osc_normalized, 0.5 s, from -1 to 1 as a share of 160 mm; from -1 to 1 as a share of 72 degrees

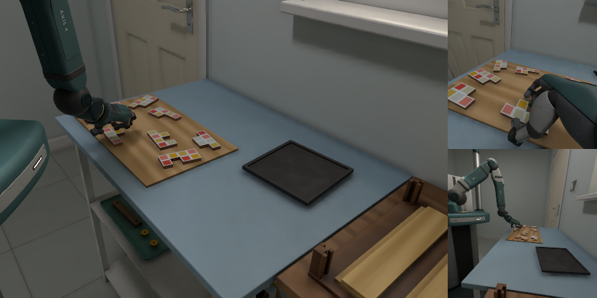R 162 464 26, -33 42 -85, 79 62 0, 34, tips 15 13 110, 15 81 111, 6 44 74. Base. Camera 505 -426 518, -3 86 -52, 100 5 2

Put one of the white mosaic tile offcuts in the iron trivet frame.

[0.005, 0.010, -0.065, 0.000, 0.000, 0.000, 0.28, 0.000, 0.000, 0.000, 0.000, 0.000, 0.000, 0.000, 0.000, 0.000, 0.000, 0.000, 0.000]
